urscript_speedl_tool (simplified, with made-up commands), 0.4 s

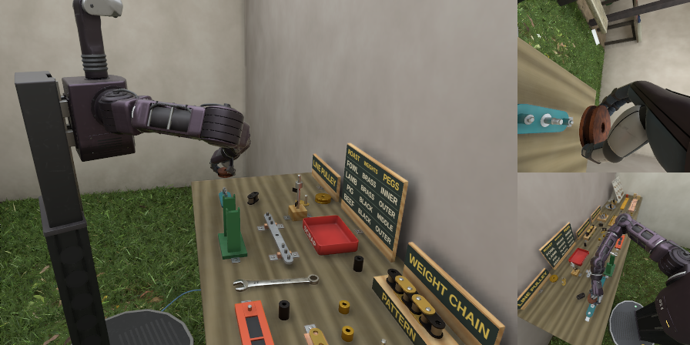R -114 466 1174, 22 81 55, -91 -3 42, 49, tips 14 9 105, 20 69 105, 6 72 105, -8 33 49, -18 34 44. Base. Camera 593, 0 37 93, 100 0 0

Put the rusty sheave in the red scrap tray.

speedl(in_tool([-0.056, -0.026, -0.147, 0.16, -0.20, 0.23]), a=5)
rq_move(146)
set_thumb([0.000, 0.000, 0.000])
set_index([0.000, 0.000, 0.000])
set_middle([0.000, 0.000, 0.000])
set_ring([-0.002, 0.002, -0.002])
set_little([0.000, 0.000, 0.000])
set_base([0.000, 0.000, 0.000])
